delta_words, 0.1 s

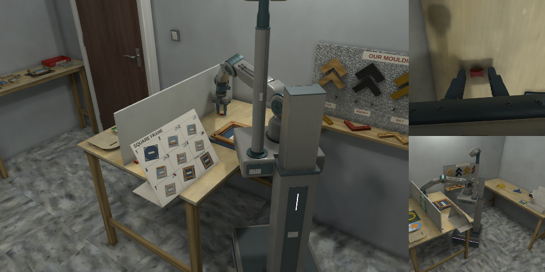R 74 952 1964, 0 100 1, 87 0 -49, 38. Base. Camera 972, -2 50 87, 100 4 0

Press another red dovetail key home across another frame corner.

R up 1 B500500500
